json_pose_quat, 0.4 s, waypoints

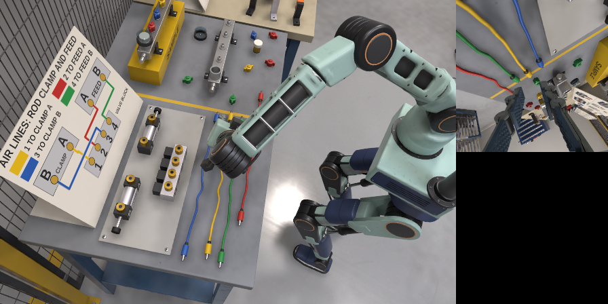R 502 268 99, 34 -67 -66, 94 22 26, 32. Camera 276 804 936, 19 -47 -86, -85 -52 10
{"arm": {"position": [0.502, 0.268, 0.099], "rotation": [0.384, 0.605, 0.681, -0.153], "gripper": 0.032}}

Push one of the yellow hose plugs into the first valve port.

{"arm": {"position": [0.511, 0.246, 0.075], "rotation": [0.321, 0.515, 0.765, -0.216]}}
